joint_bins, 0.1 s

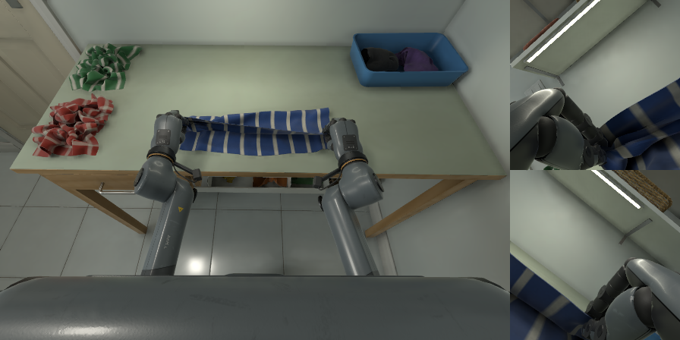R joints -21 7 -15 112 -38 -12 41, 541 -208 850, 71 3 -70, 70 3 71, 0, tips 17 35 123, 23 46 124, 6 47 124, -13 48 121. L joints -18 0 -11 108 -44 -8 42, 562 208 853, 74 -1 -67, -67 0 -74, 0, tips 16 -40 124, 24 -53 126, 6 -54 125, -13 -48 121. Torso joints 632. Base. Head 0 60. Camera 116 0 1370, 50 0 -87, 0 -100 0

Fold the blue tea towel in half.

127 127 129 128 127 130 128 0 128 128 128 128 128 128 128 128 128 128 128 128 128 128 128 128 128 128 128 0 128 128 128 128 128 128 128 128 128 128 128 128 128 128 128 128 128 128
